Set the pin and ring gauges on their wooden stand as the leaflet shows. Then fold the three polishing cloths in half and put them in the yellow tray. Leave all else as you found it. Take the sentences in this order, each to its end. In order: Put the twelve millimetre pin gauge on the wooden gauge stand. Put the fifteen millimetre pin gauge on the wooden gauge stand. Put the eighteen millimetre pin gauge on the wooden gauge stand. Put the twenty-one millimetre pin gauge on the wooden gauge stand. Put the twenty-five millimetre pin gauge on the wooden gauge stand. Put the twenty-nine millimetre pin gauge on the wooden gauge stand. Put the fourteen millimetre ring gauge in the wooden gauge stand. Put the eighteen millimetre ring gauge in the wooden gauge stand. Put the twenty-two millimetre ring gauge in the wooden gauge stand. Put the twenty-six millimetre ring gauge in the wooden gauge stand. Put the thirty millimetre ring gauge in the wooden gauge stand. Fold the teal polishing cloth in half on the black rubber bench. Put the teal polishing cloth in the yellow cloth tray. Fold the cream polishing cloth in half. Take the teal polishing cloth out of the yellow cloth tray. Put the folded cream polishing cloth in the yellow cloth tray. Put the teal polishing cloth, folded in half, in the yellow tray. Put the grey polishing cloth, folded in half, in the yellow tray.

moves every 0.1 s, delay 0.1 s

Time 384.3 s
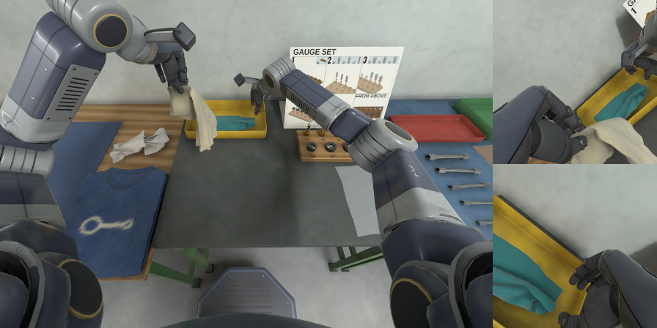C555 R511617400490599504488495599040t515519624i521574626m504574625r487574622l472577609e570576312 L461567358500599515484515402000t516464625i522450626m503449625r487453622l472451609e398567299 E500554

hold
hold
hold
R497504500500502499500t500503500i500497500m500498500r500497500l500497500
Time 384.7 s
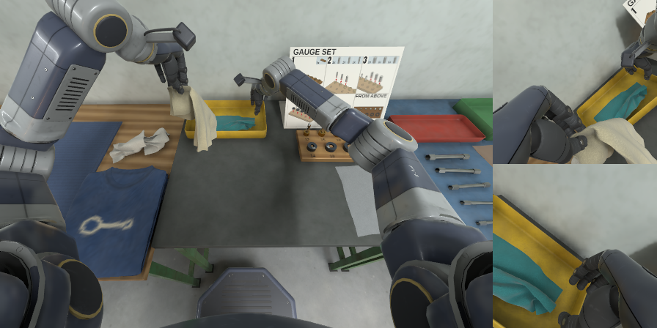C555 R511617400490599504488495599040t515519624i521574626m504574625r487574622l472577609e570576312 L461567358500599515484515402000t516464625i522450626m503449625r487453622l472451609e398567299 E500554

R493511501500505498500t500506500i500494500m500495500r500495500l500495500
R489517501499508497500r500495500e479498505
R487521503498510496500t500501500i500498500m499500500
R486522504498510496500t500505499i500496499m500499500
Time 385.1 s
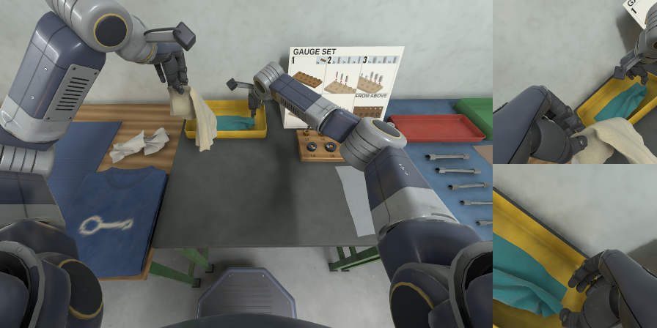C555 R507623401493600503497497600030t515524624i521569626m504570625r487570622l472572609e565575313 L461567358500599515484515402000t516464625i522450626m503449625r487453622l472451609e398567299 E500554

R486523502499510496500t500501500i500499500m500498500
R489518501499509496500t500505499i500497499
R493513501499506497500t501510498i500495499m500497499
R497508500500503499500t500498500i500501500m500499500
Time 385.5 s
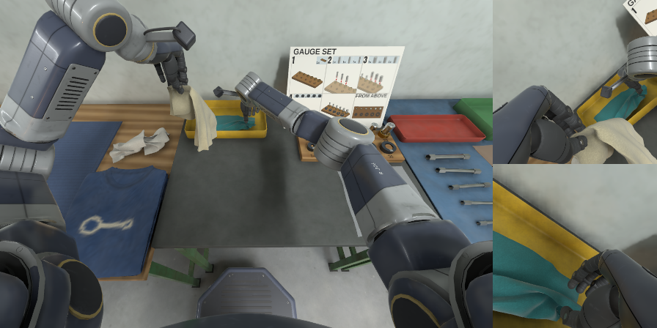C555 R502632403500600501511499599025t515528624i521566625m504569625r487569622l472572609e551576314 L461567358500599515484515402000t516464625i522450626m503449625r487453622l472451609e398567299 E500554

R499505499
R501505499i500504501m500501501
R501506498
R501507498
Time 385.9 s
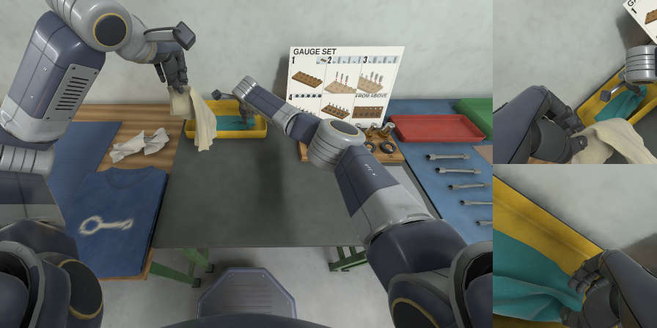C555 R501635403500600501512499599028t515525624i521568625m504568625r487569622l472572609e547576314 L461567358500599515484515402000t516464625i522450626m503449625r487453622l472451609e398567299 E500554

R501508499
R501508498
R501507498
R501505498t500500501
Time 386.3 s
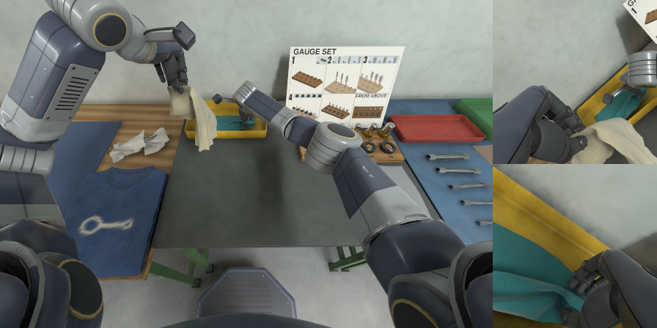C555 R501639403500600501512499599029t515525624i521568626m504569626r487569622l472572609e546578313 L461567358500599515484515402000t516464625i522450626m503449625r487453622l472451609e398567299 E500554

R501504499
hold
hold
Rt500501500
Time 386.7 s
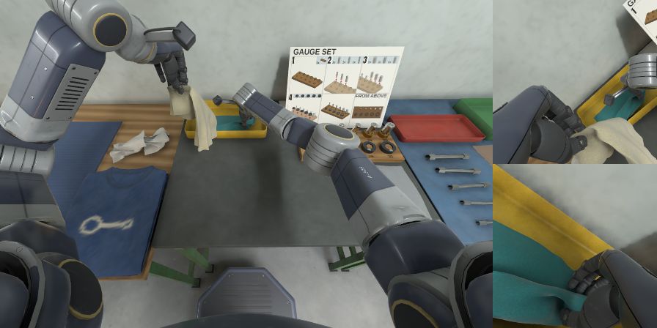C555 R501640404500600501512499599029t515525625i521568626m504568625r487569622l472572609e545579313 L461567358500599515484515402000t516464625i522450626m503449625r487453622l472451609e398567300 E500554

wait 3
Rm499501500
hold
hold
R502502499t500498500i500504500m500504500r500503500l501502500
R502502500t500500499i500502499m500501499r500501500l501500500
R502502501t500495499i501507499m500507499r500505500l500505500
R502502502t500497499i501504500m501503500r500501500l500501500
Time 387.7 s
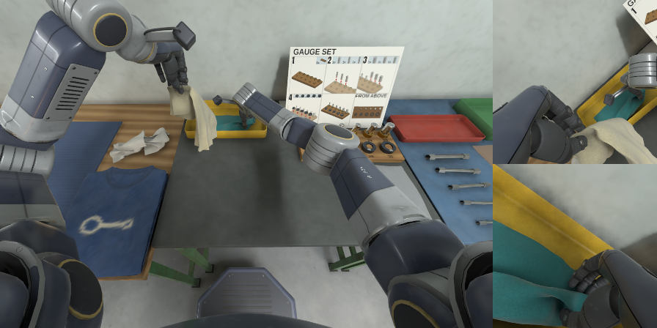C555 R501640404500600501512499599032t515524624i521570625m503570625r487571622l473573609e545578313 L461567358500599515484515402000t516464625i522450626m503449625r487453622l472451609e398567300 E500554

R501502502t500491500i500507501m501507501r500506500l500506500
R502502502t500494500i500503501m500503501r500503500l500503500
R502502502t500490500i499508501m500508501r500507500l500507500
R502502501t500494500i500506500m500505501r500502500l500502500
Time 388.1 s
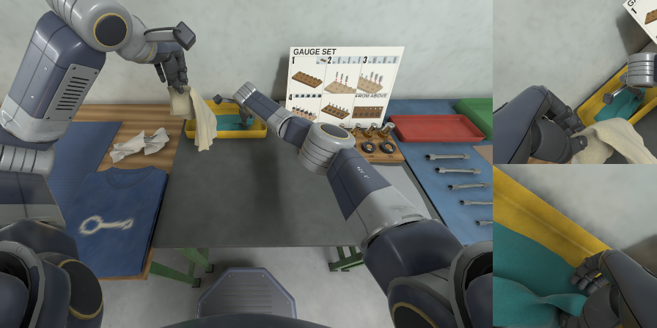C555 R502640406500600501512499599043t515517624i521575625m504575625r487576622l472578609e542578313 L461567358500599515484515402000t516464625i522450626m503449625r487453622l472451609e398567300 E500554

R502502501t500491500i500512499m500511500r500506500l500505500
R502502501t500500501i500507500m500506501r500502500l500502500
R502502501t500497500i500511499m500512500r500507500l501505500
R502501501t500501500i500502500m500508500r500503500l500504500
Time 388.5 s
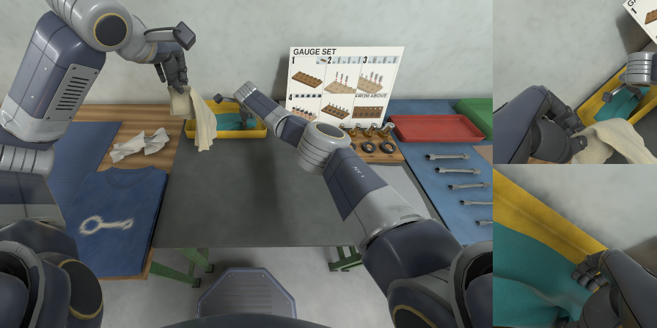C555 R502640407500600501512499599060t515509624i521585625m504583625r487581622l472583609e540577313 L461567358500599515484515402000t516464625i522450626m503449625r487453622l472451609e398567300 E500554

R502501501t500495500i500502500m500513500r500507500l501504500
R502501501t500498501i500497501m500507501r500502500l500503500
R502501500t501492500i500503500m500510500r500507500l500503499
R503501499t501493500i500503500m500507500l500505499
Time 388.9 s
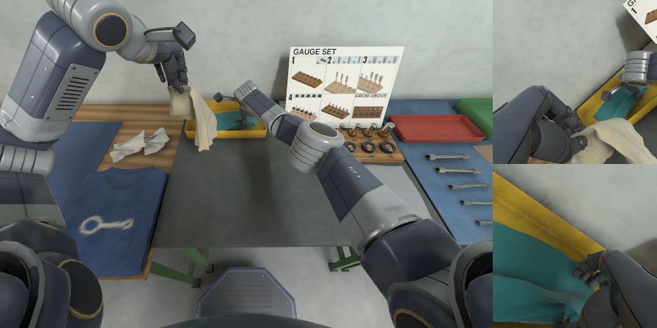C555 R502640409500600501512499599070t514506624i521588625m504593625r487587622l473588609e536576312 L461567358500599515484515402000t516464625i522450626m503449625r487453622l472451609e398567300 E500554

Rt501493500
Rt500498500i500501500m500502501
Rt500502500m500499501
Rm500497501
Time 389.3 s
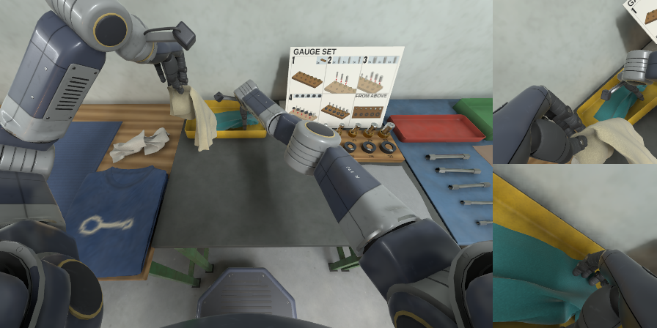C555 R502641409500600501512499599081t515499624i521592625m504598624r487592622l473593608e534576312 L461567358500599515484515402000t516464625i522450626m503449625r487453622l472451609e398567300 E500554

R502501497t500502500m500496501
Rm500495501
Rm500495501
Rm500495501
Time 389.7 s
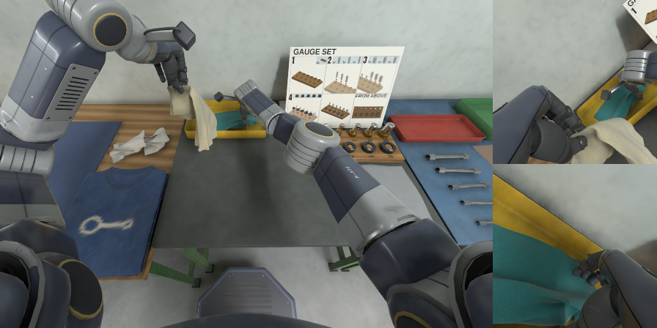C555 R502640410500600502512498599077t516502624i521592625m504596625r487592622l473593608e534575312 L461567358500599515484515402000t516464625i522450626m503449625r487453622l472451609e398567300 E500554

Rm500495500
Rt499501500i500498500m500499500r500499500l500499501
Rt500507500i500495500m500499500r500495500l500496501
Rt500512500i500492500m500498500
Rm500497500r500495500l500497501
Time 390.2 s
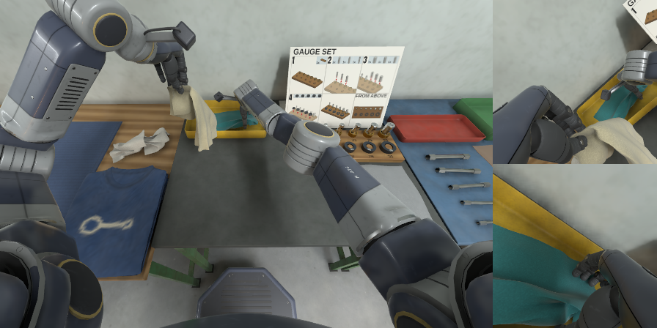C555 R502640410500600502512498599071t515505624i521588625m504593625r487589622l473589609e534575312 L461567358500599515484515402000t516464625i522450626m503449625r487453622l472451609e398567300 E500554

Ri500496500m500496500r500496500l499499499
Ri500497500m500495500r500495500l499498499
Rr500495500l499497499
Rt500501500i500498500m500496500r500496500
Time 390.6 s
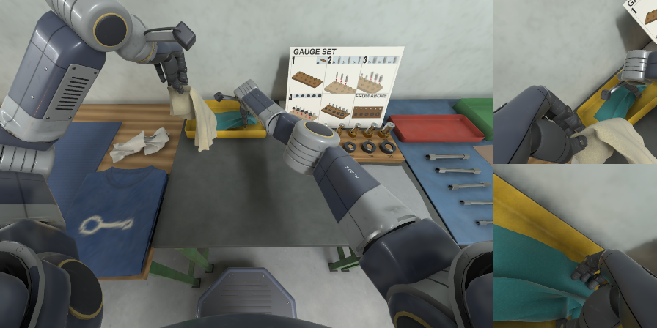C555 R502640409500600501512499599059t515512624i521583625m504589625r487583622l473583610e534575312 L461567358500599515484515402000t516464625i522450626m503449625r487453622l472451609e398567300 E500554

Rr500497500l500498499
R502500497500500500500
R502497497501498500500i500499500r500498500
R501494496502496500500m500499500l500499500
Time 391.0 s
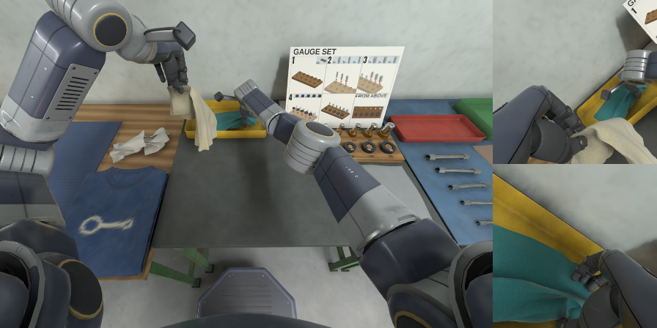C555 R502640409500600501512499599057t515512624i521581625m504587625r487580622l473581609e534575312 L461567358501599515484515402000t516464625i522450626m503449625r487453622l472451609e398567300 E500554

R502492495502496500500i500499500m500499500
R501491495501495500500t500503500i500498500m500498500r500499500
R499494498501495500500t500501500i500499500m500499500r500498500l500499500
R496497500502494500500t500508500i500491500m500492500r500494500l500495500
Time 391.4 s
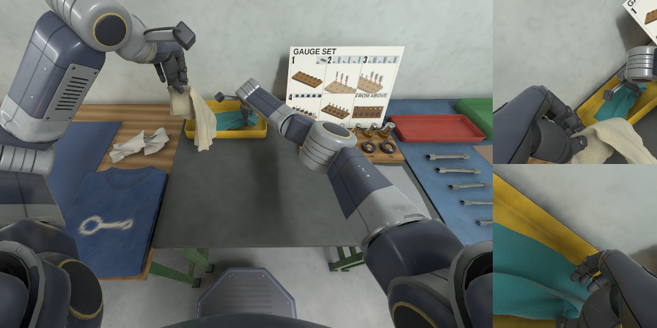C555 R502638408500600504505496600054t515514624i521580625m504585625r487578622l473580609e543577313 L461567358500599515484515402000t516464625i522450626m503449625r487453622l472451609e398567299 E500554

R494498502502491500500t500511500i500489500m500488500l500495500
R494499503501490500500i500493500m500488500r500494499l500495500
R494498502501492500500t500504500i500496500m500490500r500495499l500495500
R496499500502494500500t500502500i500498500m500496500r500497500
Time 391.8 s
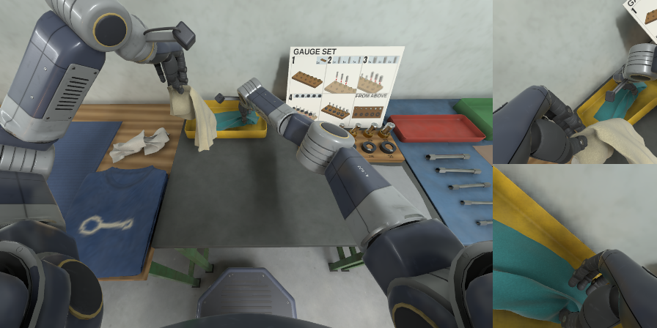C555 R499637410500600506492494600033t516524624i521570625m504573625r487571622l472574609e542577313 L461567358500599515484515402000t516464625i522450626m503449625r487453622l472451609e398567299 E500554

R499500499501497500500i500499500m500501500r500496500l500495500
R501502498t500509498i500496499m500499500r500496500l500496500
R501503498t500501500i501500500m499500500r500499500l500499500
R501505498499500500500t500506499i500497500m500497500r500498500l500498500
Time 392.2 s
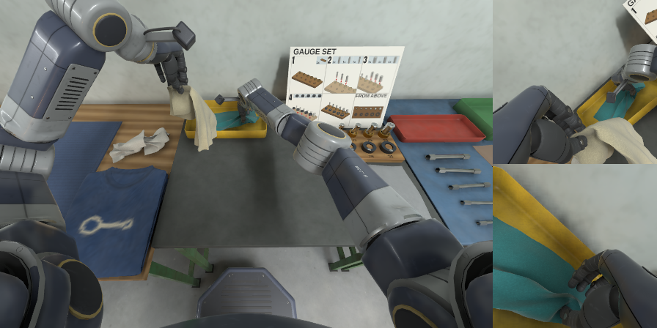C555 R498638411500600507488493599026t515528624i521567625m504570625r487566621l472569609e540577313 L461567358500599515484515402000t516464625i522450626m503449625r487453622l472451609e398567299 E500554

R501505497t499496501i500501501r500503500l500502500
R501504497
R502503497
R502503497499500500500t500493500i500504500m500503500r500503500l500504500
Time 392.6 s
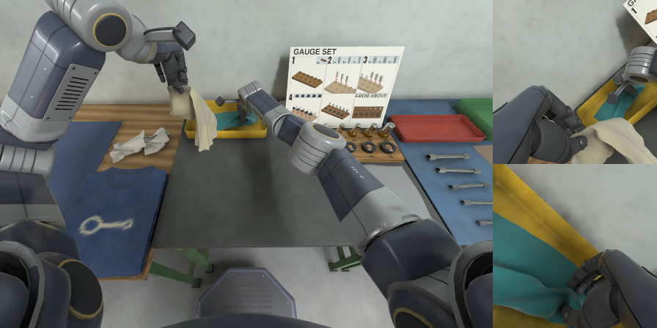C555 R498640411500600506488494599025t515528624i521568626m504568625r487569621l472570609e537577312 L461567358500599515484515402000t516464625i522450626m503449625r487453622l472451609e398567300 E500554

R503503496t500492501
R502503494499500500500t500489501i500505500m500505501r500504500l500505500
R503503494498501500500t500489501i500504500r500504500l500504500
R503503493t501487500i500505500m500505500r500505500l500505500
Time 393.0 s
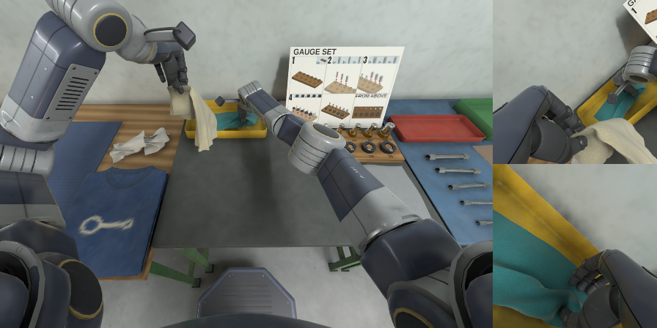C555 R498640410500600504488496599034t515523624i521573626m504573626r487573621l472575609e537577312 L461567358500599515484515402000t516464625i522450626m503449625r487453622l472451609e398567300 E500554

R503503493499500500500t501487500i500504500m500504500r500505500l500504500
R503503494t501489500i500504500m500504500r500504500l500504500
R503503494t501489500i500504500m500505500r500505500l500505500
R503503494499500500500t500490500i500506500m500506500r500506500l500506500
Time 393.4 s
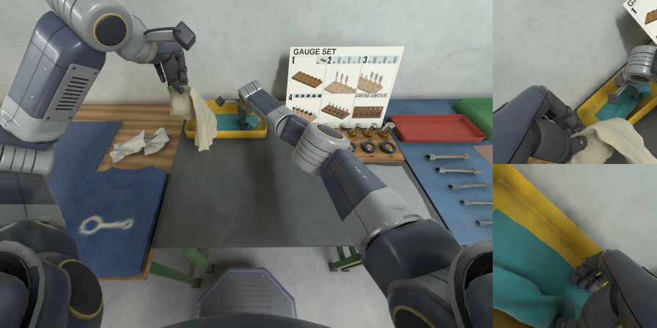C555 R498640409500600503488497599051t515512624i521578626m504577626r487578621l472580609e539578313 L461567358500599515484515402000t516464625i522450626m503449625r487453622l472451609e398567300 E500554

R502503494t500491500
R502503494t500494500
Rt500498500m500502500
Rt500503500i500499500m500499500r500496500l501496500
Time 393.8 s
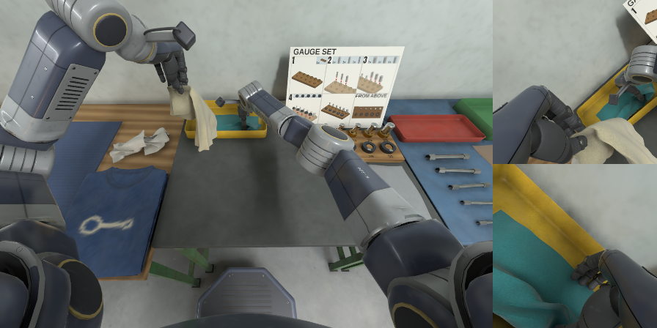C555 R499640407500600502488498599065t515503624i521583626m504583626r487583621l472585609e542579313 L461567358500599515484515402000t516464625i522450626m503449625r487453622l472451609e398567300 E500554

R502502497t500513500i500495499m500496499r500494500l501494500
Rt500520499i500492499m500494499
Rt501520499i500492499m500495499r500496500l500496500
Rt500500501i500503500m500502500r500498500l500498500
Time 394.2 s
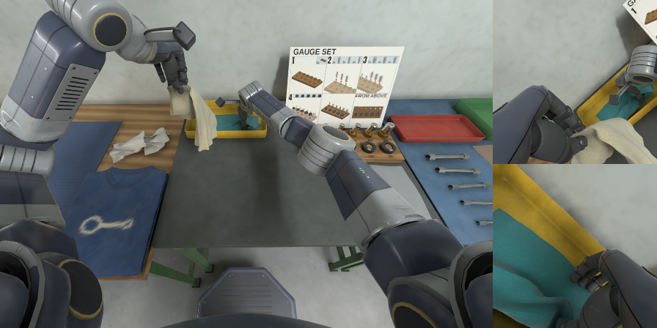C555 R499640407500600502488498599047t515516624i521577625m504578625r487578621l473580609e543579313 L461567358500599515484515402000t516464625i522450626m503449625r487453622l472451609e398567300 E500554

Rt500490501i500508501m500506501r500506500l500504500
Rt499487501
Rt500489500
Rt500492500l500504500
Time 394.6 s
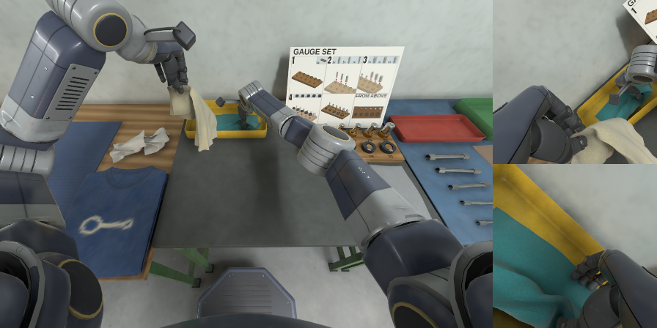C555 R499640407500600502488498599057t515512625i521583626m504583625r487583622l473583609e543579313 L461567358500599515484515402000t516464625i522450626m503449625r487453622l472451609e398567300 E500554

Rt500494500
hold
Rt500498500
Rt500500499
hold
R502499498t501501500
R502493498t501502501
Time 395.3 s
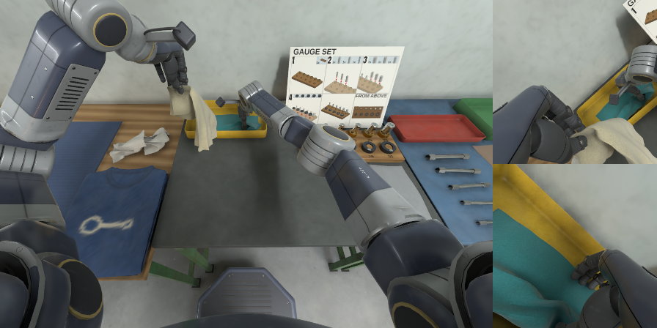C555 R499640407500600502488498599062t515506624i521583626m504584625r487583621l473586609e543579313 L461567358500599515484515402000t516464625i522450626m503449625r487453622l472451609e398567300 E500554

R502485498500500500500t500503501
R502479498t500503500
R505478497501501500500
R510478495502501500500
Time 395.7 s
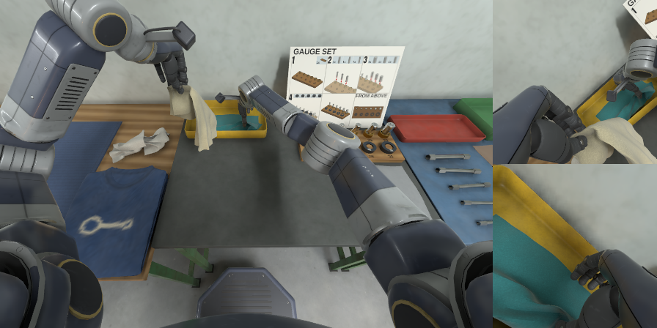C555 R499635407500600501488499599060t515509625i521583626m504584625r487583621l473586609e545577313 L461567358500599515484515402000t516464625i522450626m503449625r487453622l472451609e398567299 E500554

R514478495503502500500e524495502
R516480495503502500500e524494501
R516481494503502501500
R515483494503502501500
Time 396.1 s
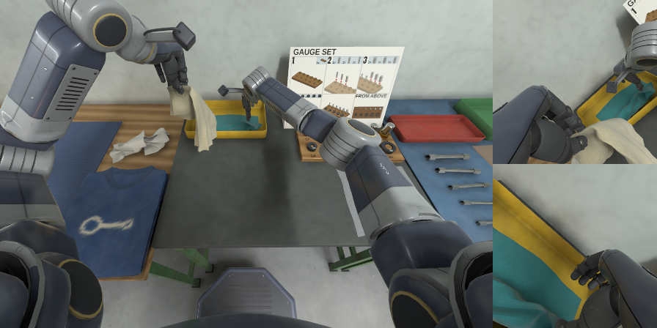C555 R504626406500600506491494599059t515510624i521583626m504584625r487583621l473586609e556576314 L461567358500599515484515402000t516464625i522450626m503449625r487453622l472451609e398567299 E500554

R512486495502502500500
R509490496502501500500
R505494498
hold
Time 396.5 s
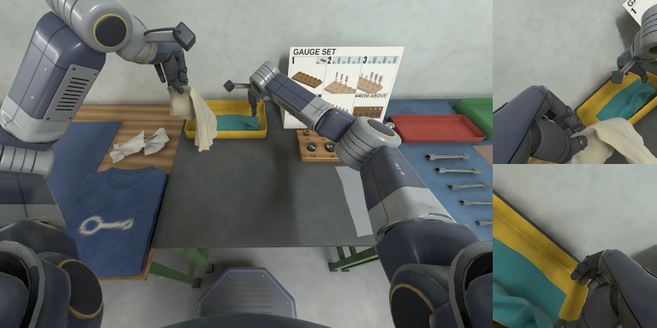C555 R509620404500599510493490599059t515510624i521583626m504584625r487583621l473586609e564575313 L461567358500599515484515402000t516464625i522450626m503449625r487453622l472451609e398567299 E500554

hold
hold
R501499498
hold
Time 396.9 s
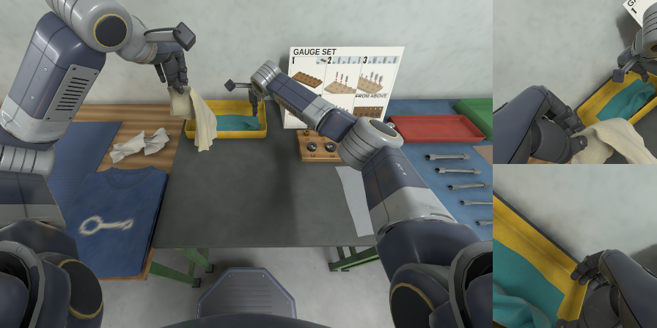C555 R509620404500600510493490599059t515510624i521583626m504584625r487583621l473586609e564575313 L461567358500599515484515402000t516464625i522450626m503449625r487453622l472451609e398567299 E500554

hold
hold
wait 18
R500502498499500500500t500504500i500496500m500496500r500496500l500496500
R499505496t500511500i500489500m500488500r500489500l500489500
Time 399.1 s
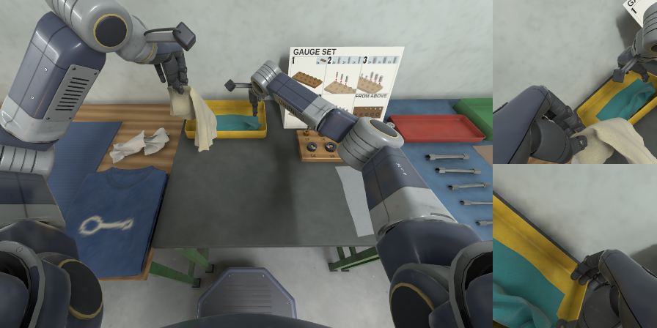C555 R509620404500600510493490599059t515510624i521583626m504584626r487583621l473586609e564575313 L461567358500599515484515402000t516464625i522450626m503449625r487453622l472451609e398567299 E500554

R497509495498499500500t500505500i500498500m500499500r500495500l500495500
R497512494497498500500i500498500m500498500r500498500
R497513493496498500500t500503500i500496500m500496500r500497500l500497500
R497514493496498500500m500494500
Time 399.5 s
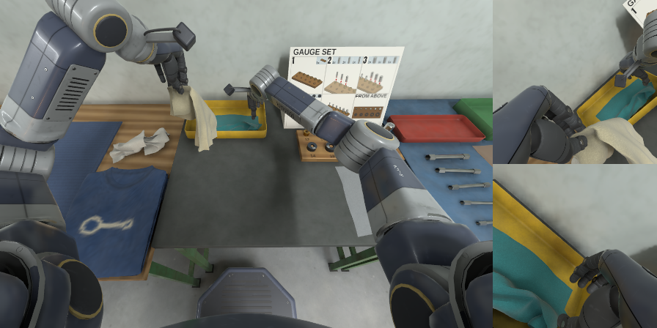C555 R508625402500600506491494599047t515516624i521578626m504578626r487577622l473579609e563577313 L461567358500599515484515402000t516464625i522450626m503449625r487453622l472451609e398567299 E500554

R497515493496498500500t500504500
R497515494497498500500t500504499i500497499m500498499
R499515495t500510498i500494499m500497499
R500515496499499500500t500501500i500501500m500499500
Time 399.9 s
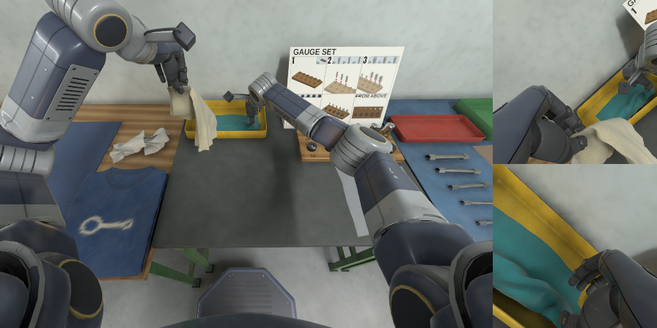C555 R506632400500600500488500599035t515522624i521571625m504572625r487573622l472575609e561580312 L461567358500599515484515402000t516464625i522450626m503449625r487453622l472451609e398567299 E500554

R500515498i500502500
R500514499
R501511498i500501500m500501500
R501508498
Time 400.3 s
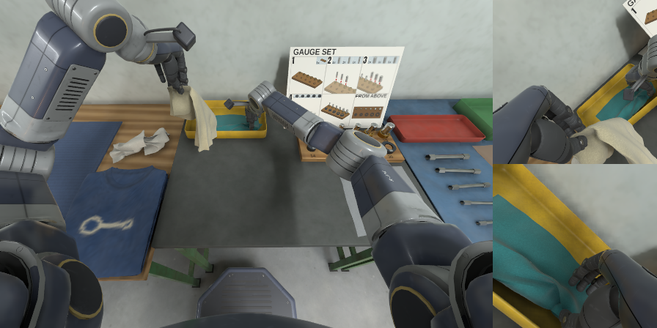C555 R506638399500600500488500599035t515522624i521572625m504572625r487573622l472575609e560583312 L461567358500599515484515402000t516464625i522450626m503449625r487453622l472451609e398567299 E500554

hold
hold
R500499499t500499500
hold
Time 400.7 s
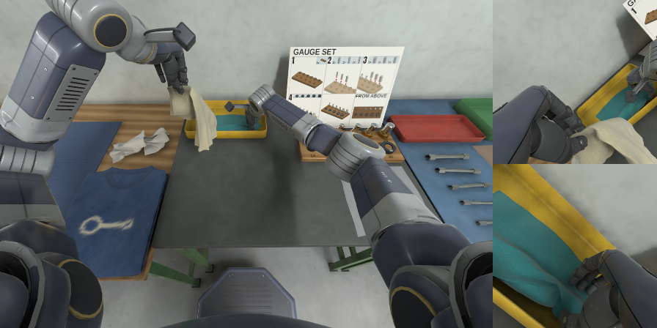C555 R506640399500600500488500599035t515522624i521572625m504572625r487573622l472575609e560584311 L461567358500599515484515402000t516464625i522450626m503449625r487453622l472451609e398567299 E500554

Rt500503500i500496500m500496500r500496500l500496500
Rt500504500m500495500r500495500
Ri500495500m500495500r500495500l500495500
Rt500503500i500496500m500495500r500495500l500495500
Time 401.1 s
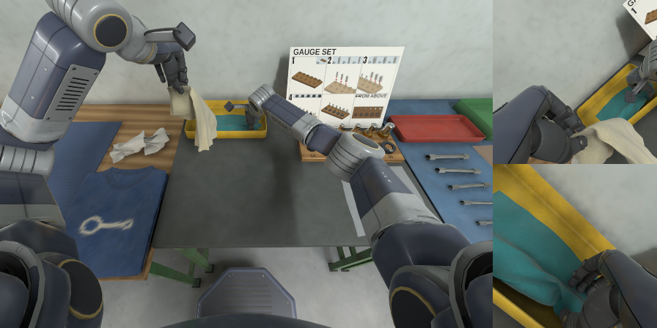C555 R506640399500600500488500599029t515524624i521569625m504569625r487569622l472572609e560584311 L461567358500599515484515402000t516464625i522450626m503449625r487453622l472451609e398567299 E500554

Rt500503500i500496500m500495500r500495500l500495500
Rt500503500i500495500m500495500r500495500l500495500
Rt500504500i500495500m500495500r500495500l500495500
Ri500495500m500495500r500495500l500494500
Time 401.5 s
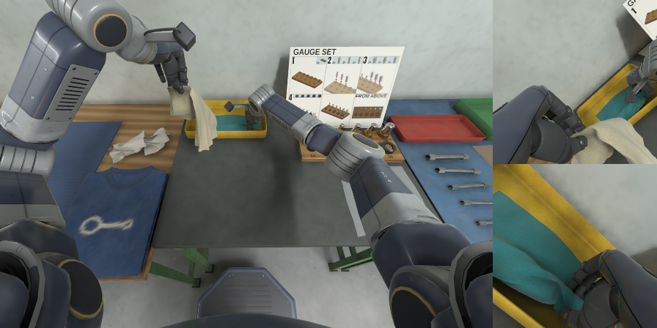C555 R506640399500600500488500599021t515527624i521563625m504563625r487563622l472565609e560584311 L461567358500599515484515402000t516464625i522450626m503449625r487453622l472451609e398567299 E500554

Rt500504500i500495500m500495500r500495500l500494500
Rt500504500i500495500m500495500r500495500l500494500
Rt500505500i500494500m500494500r500495500l500494500
Rt500505500i500494500m500494500r500495500l501494500
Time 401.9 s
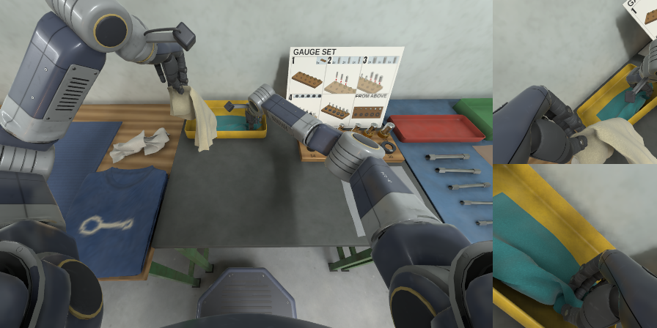C555 R506640399500600500488500599012t515531624i521558626m504557626r487556622l472558609e560584311 L461567358500599515484515402000t516464625i522450626m503449625r487453622l472451609e398567299 E500554

Rt500506500i500493500m500494500r500494500l501494500
Rt500506500i500493499m500493499r500494500l500494500
Rt500507500i500492498m500494499r501494500
Rt500508499m500495499
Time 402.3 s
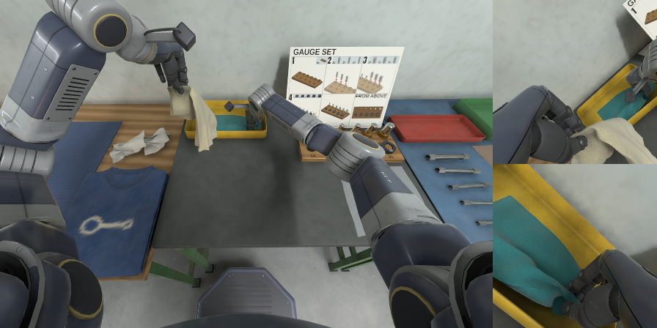C555 R506640399500600500488500599003t515534625i522552626m504551626r487550622l472550610e560584311 L461567358500599515484515402000t516464625i522450626m503449625r487453622l472451609e398567300 E500554

Rt501512497i499493498m500496498
Rt501520493i498489495m501493496
Rt502527490i498485494m501491495
hold
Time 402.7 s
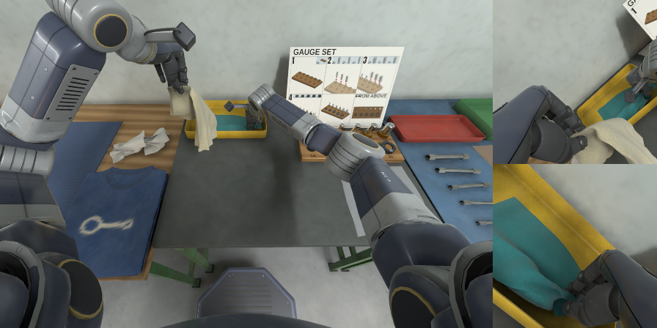C555 R506640399500600500488500599001t515535626i522551626m504551627r488547622l472549610e560583311 L461567358500599515484515402000t516464625i522450626m503449625r487453622l472451609e398567300 E500554

hold
Ri494489495
hold
hold
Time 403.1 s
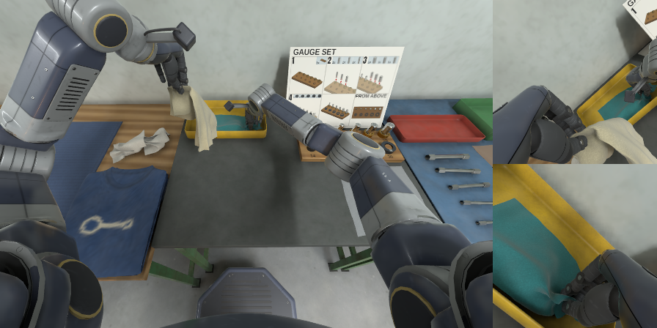C555 R506639399500600500488500599000t515535626i525548625m504550627r488547622l472549610e559583312 L461567358500599515484515402000t516464625i522450626m503449625r487453622l472451609e398567300 E500554

Ri495489495
hold
Ri497486494
hold
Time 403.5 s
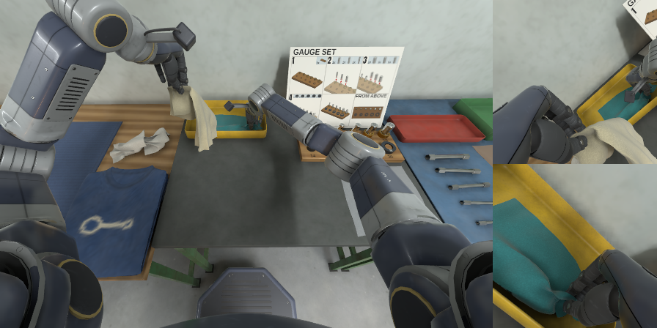C555 R506640399500600500488500599000t514536625i519551626m503550626r488547622l472549610e559583312 L461567358500599515484515402000t516464625i522450626m503449625r487453622l472451609e398567300 E500554

hold
hold
Ri494488495
hold
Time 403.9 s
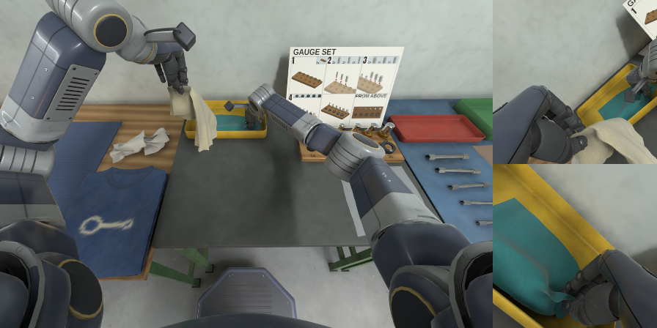C555 R506640399500600500488500599000t516535626i526549625m504550627r488547622l472549610e559583312 L461567358500599515484515402000t516464625i522450626m503449625r487453622l472451609e398567300 E500554

hold
Ri496487494
R501500499
R500495499e500494502
R499487499
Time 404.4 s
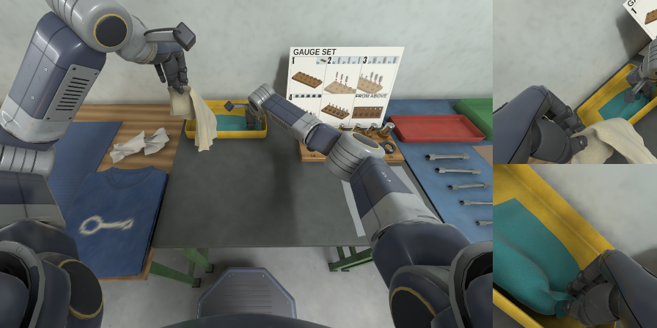C555 R506639399500600500488500599000t515536625i523550626m504550627r488546622l472549610e559583312 L461567358500599515484515402000t516464625i522450626m503449625r487453622l472451609e398567300 E500554

R498479500
R497473499
R496469497502500500500
R497467496503500500500
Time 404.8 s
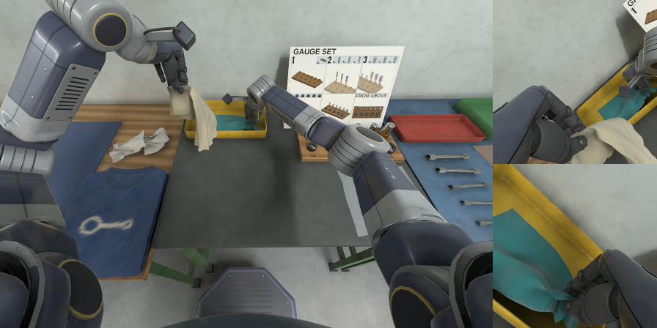C555 R505631399500600500488500599000t515536625i523550626m503551627r488546622l472549610e560579313 L461567358500599515484515402000t516464625i522450626m503449625r487453622l472451609e398567299 E500554

R497466496503500500500
R497466495503500500500
R497467495503500500500e503485503
R498467495503500500500e504484502
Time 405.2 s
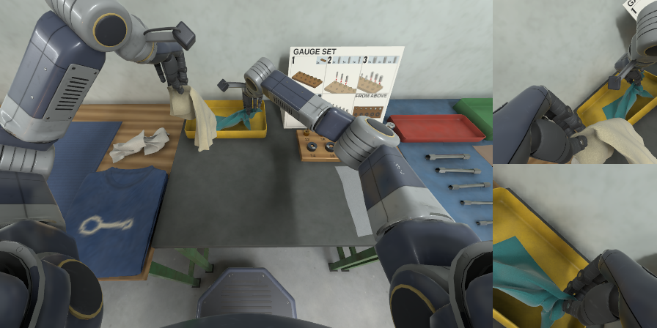C555 R503617398500600505488495599000t515536625i523550626m503551627r488547622l472549610e563574314 L461567358500599515484515402000t516464625i522450626m503449625r487453622l472451609e398567299 E500554

R500467494504500500500e505486502
R502467493503500500500
R504468492502500500500
R506468492502500500500
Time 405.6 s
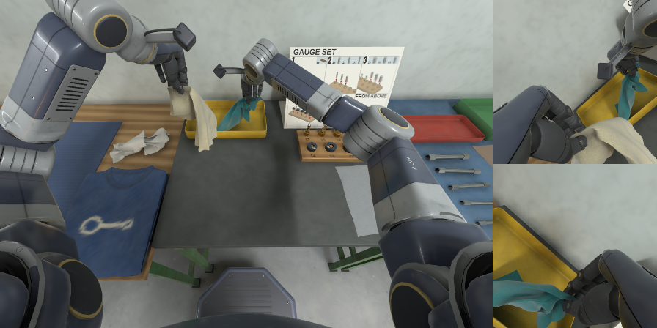C555 R503603396500600510488490599000t515536625i523550626m503551627r488547622l472549610e566568314 L461568358500599515484515402000t516464625i522450626m503449625r487453622l472451609e398567299 E500554

R509468492
R510469491501500500500
R511469491501500500500e511485498
R511469490501500500500
